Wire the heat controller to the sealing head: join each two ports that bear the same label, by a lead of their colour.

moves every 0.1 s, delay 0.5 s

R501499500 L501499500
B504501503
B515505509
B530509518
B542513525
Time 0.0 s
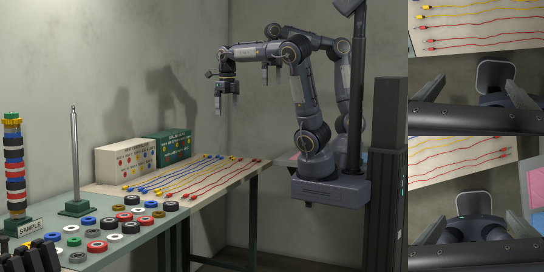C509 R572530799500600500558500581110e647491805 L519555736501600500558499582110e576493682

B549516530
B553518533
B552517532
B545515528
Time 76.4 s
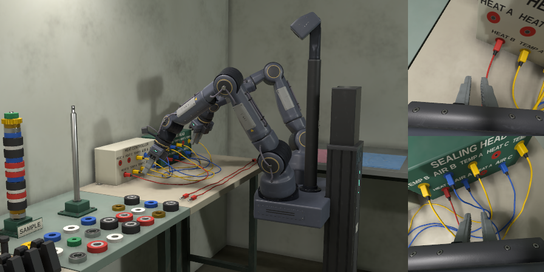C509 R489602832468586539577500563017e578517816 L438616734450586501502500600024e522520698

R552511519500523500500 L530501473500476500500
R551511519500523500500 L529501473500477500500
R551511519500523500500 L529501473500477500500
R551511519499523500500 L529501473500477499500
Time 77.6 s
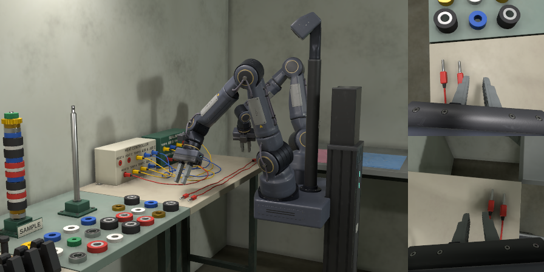C509 R553617856516587547595500468022e600512820 L475618701473586458416500554024e538514692

hold
hold
R499507501 L500508499
R498515501501501500500 L499515499
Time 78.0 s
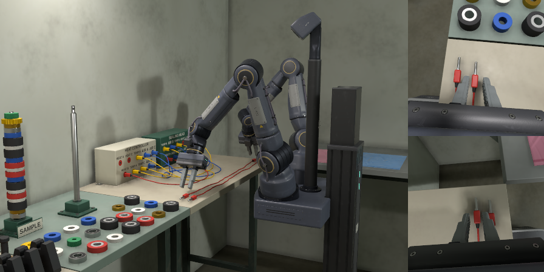C509 R559622859522587545590500456022e597513821 L479622697478586455410500543024e536514694

R499516501 L499516499500501499500
R501512500 L501512500
R502506499 L502507500
hold
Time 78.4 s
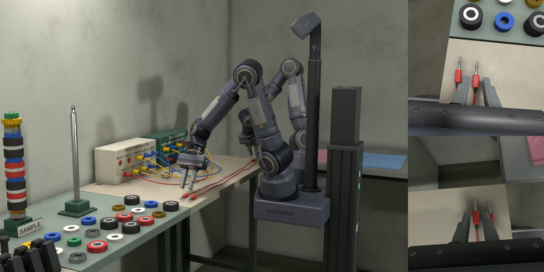C509 R559623859522587545590500456022e596513821 L479623697478586455410500543024e535514694

hold
R500500500500500500478 L501499499500500500476
hold
hold
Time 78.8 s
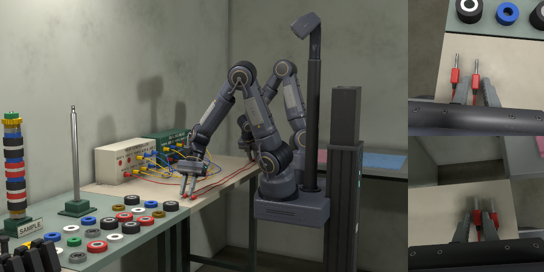C509 R559629859522586545589500455022e590514821 L479629697479587455410501544024e531515698

hold
hold
hold
hold
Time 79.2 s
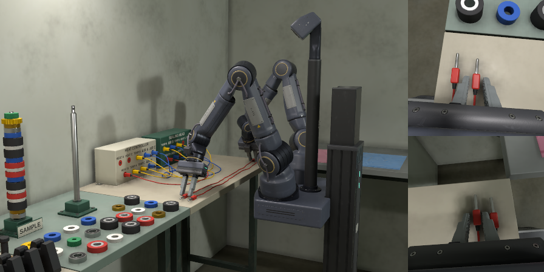C509 R559629859523586545589500455020e589514821 L479629697479587455410501544024e531515698

hold
R498488499500496500500 L498489502500504501500
R492478498500490500500 L494478505500509501500
R480476496500483500500 L486474511500517500500
R467479495500476500500 L476477519500524500500
R456483494500472500500 L468482525500528500500
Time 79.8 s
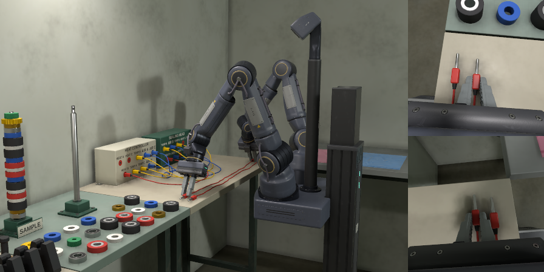C509 R559629859522586545589500455013e589514821 L479629697479587455410501544013e531515698

R452487493500471500500 L465486528500529500500
R449490492500471500500 L463488529500529500500
R448490492500471500500 L463488529500530500500
R450490492500471501500 L464488528500530500500
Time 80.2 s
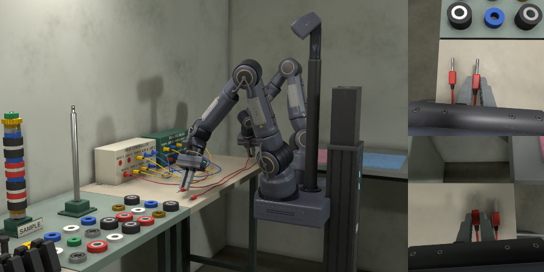C509 R550619858511586549598500478013e597513820 L473619702468587461423500564013e537514692

R452491493500471501500 L464488528501529501500
R450490493500471500500 L463488529501529501500
R450490492500471500500 L464489528500529500500
R449490492500470500500 L463489529500530500500
